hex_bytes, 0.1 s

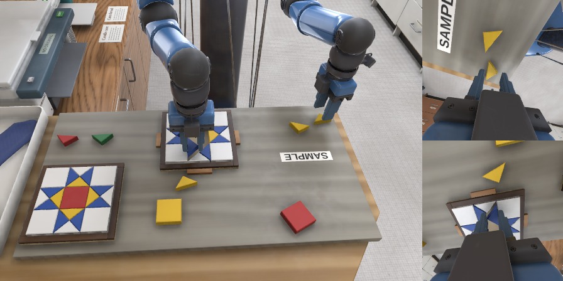R -33 600 477, 0 100 0, -100 0 -6, 26. L 313 609 609, 0 100 1, -25 -1 97, 37. Base. Camera 669, 2 77 63, 100 -2 0

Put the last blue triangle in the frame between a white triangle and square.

8037FB829800800800C337FB7FC82F8008008009C6800800800
